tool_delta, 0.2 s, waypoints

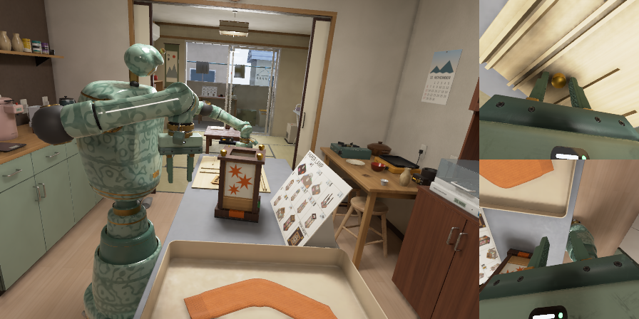R -144 285 703, 0 100 0, -93 0 -38, 40. L 63 538 1713, 0 100 1, -75 1 -66, 39. Base. Camera 1405, 2 30 95, 100 -7 0

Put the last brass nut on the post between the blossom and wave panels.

R500500500 L499500501500500500479 B500500500
